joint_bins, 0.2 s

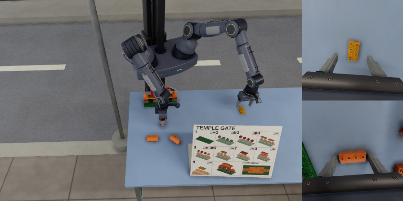R joints 5 52 5 101 -45 35 -34, 473 -185 18, 0 0 -100, 94 -33 0, 78. L joints 7 56 -12 70 -13 51 -18, 581 328 49, 0 0 -100, -21 -98 0, 74. Torso joints 516. Base. Camera 1223 -511 1185, -61 21 -77, 35 94 -2

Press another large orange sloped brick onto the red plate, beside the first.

128 129 128 127 128 129 128 87 128 128 128 128 128 128 128 171 128 128 128 128
